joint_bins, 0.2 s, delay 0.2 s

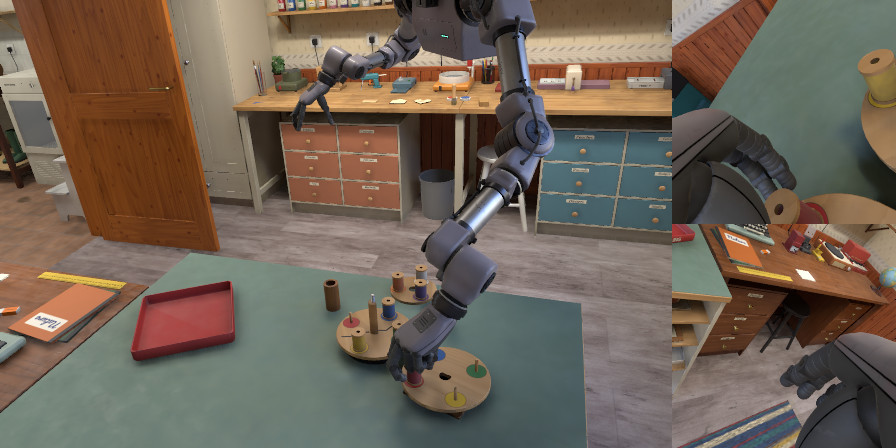R joints -33 53 138 18 -62 43, 350 -360 276, 0 0 -100, 100 0 0, 96, tips 15 -12 123, 26 105 124, 5 106 125, -16 106 122, -40 102 103. L joints 9 40 53 66 -37 -37, 439 618 60, 2 0 -100, -100 -3 -2, 43, tips 15 -18 124, 23 -76 126, 5 -76 125, -11 -40 65, -27 -38 58. Torso joints 631. Base. Camera 747 1323 763, -22 -86 -45, -95 29 -9

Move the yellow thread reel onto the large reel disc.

127 130 128 128 129 130 255 128 128 128 128 128 128 128 128 128 128 128 128 128 128 128 113 138 162 115 122 161 114 128 128 128 128 128 128 128 128 128 128 128 128 128 128 128 128 128 128 128
